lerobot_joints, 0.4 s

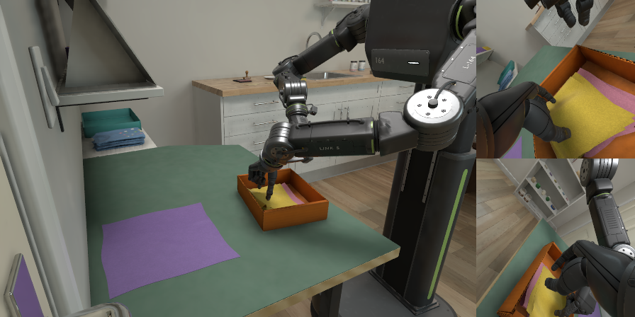R joints 44 44 -74 118 55 -47 -22, 399 -31 118, 21 5 -98, 6 100 7, 8, tips 12 25 104, 13 54 106, 6 37 62, -8 33 55, -18 32 50. L joints 49 16 -68 64 81 -55 -63, 523 -8 40, 9 0 -100, 6 100 0, 34, tips 13 -10 105, 13 -77 105, 6 -36 62, -8 -34 56, -18 -32 50. Torso joints 800. Base. Camera 848 669 435, -32 -87 -37, -94 35 -1
{"right_j1.pos": 43.5, "right_j2.pos": 43.7, "right_j3.pos": -74.4, "right_j4.pos": 117.7, "right_j5.pos": 55.1, "right_j6.pos": -46.6, "right_j7.pos": -21.5, "right_grip.pos": 10, "right_thumb_x.pos": 12.5, "right_thumb_y.pos": 24.9, "right_thumb_z.pos": 104.1, "right_index_x.pos": 12.8, "right_index_y.pos": 53.6, "right_index_z.pos": 105.6, "right_middle_x.pos": 5.6, "right_middle_y.pos": 36.7, "right_middle_z.pos": 62.3, "right_ring_x.pos": -8.0, "right_ring_y.pos": 33.5, "right_ring_z.pos": 55.4, "right_little_x.pos": -18.3, "right_little_y.pos": 32.2, "right_little_z.pos": 49.7, "left_j1.pos": 48.6, "left_j2.pos": 16.1, "left_j3.pos": -68.2, "left_j4.pos": 64.3, "left_j5.pos": 81.2, "left_j6.pos": -54.6, "left_j7.pos": -63.5, "left_grip.pos": 42, "left_thumb_x.pos": 12.7, "left_thumb_y.pos": -10.2, "left_thumb_z.pos": 104.9, "left_index_x.pos": 12.5, "left_index_y.pos": -76.9, "left_index_z.pos": 105.3, "left_middle_x.pos": 5.6, "left_middle_y.pos": -36.5, "left_middle_z.pos": 62.0, "left_ring_x.pos": -8.2, "left_ring_y.pos": -33.7, "left_ring_z.pos": 55.8, "left_little_x.pos": -17.5, "left_little_y.pos": -32.5, "left_little_z.pos": 50.4, "t1.pos": 799.8, "forward.pos": 0.0, "left.pos": 0.0, "turn_left.pos": 0.0}

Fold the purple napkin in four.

{"right_j1.pos": 43.6, "right_j2.pos": 43.7, "right_j3.pos": -74.3, "right_j4.pos": 117.8, "right_j5.pos": 55.1, "right_j6.pos": -46.7, "right_j7.pos": -21.5, "right_grip.pos": 10, "right_thumb_x.pos": 12.3, "right_thumb_y.pos": 25.3, "right_thumb_z.pos": 104.0, "right_index_x.pos": 12.0, "right_index_y.pos": 53.9, "right_index_z.pos": 105.2, "right_middle_x.pos": 5.6, "right_middle_y.pos": 36.7, "right_middle_z.pos": 62.5, "right_ring_x.pos": -8.1, "right_ring_y.pos": 34.2, "right_ring_z.pos": 54.7, "right_little_x.pos": -18.2, "right_little_y.pos": 32.2, "right_little_z.pos": 49.8, "left_j1.pos": 52.6, "left_j2.pos": 20.2, "left_j3.pos": -68.2, "left_j4.pos": 70.9, "left_j5.pos": 82.2, "left_j6.pos": -57.5, "left_j7.pos": -58.9, "left_grip.pos": 28, "left_thumb_x.pos": 12.6, "left_thumb_y.pos": -19.9, "left_thumb_z.pos": 104.3, "left_index_x.pos": 12.5, "left_index_y.pos": -65.9, "left_index_z.pos": 105.4, "left_middle_x.pos": 5.6, "left_middle_y.pos": -36.4, "left_middle_z.pos": 62.1, "left_ring_x.pos": -8.2, "left_ring_y.pos": -33.7, "left_ring_z.pos": 54.8, "left_little_x.pos": -17.7, "left_little_y.pos": -32.9, "left_little_z.pos": 49.8, "t1.pos": 799.5, "forward.pos": 0.0, "left.pos": 0.0, "turn_left.pos": 0.0}
